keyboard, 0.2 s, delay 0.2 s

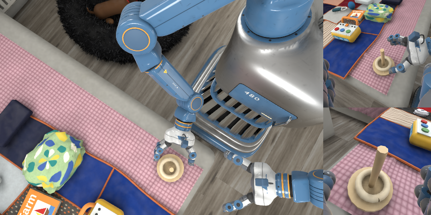R 47 829 -12, -23 44 -87, -97 -14 18, 106, tips 0 -65 116, 15 64 117, -15 64 117. L 196 659 -73, -86 51 3, 7 6 100, 115, tips 0 72 116, 15 -71 117, -15 -71 117. Camera 939, 0 98 20, 100 0 0

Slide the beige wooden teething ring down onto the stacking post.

R> d2 r11 w8
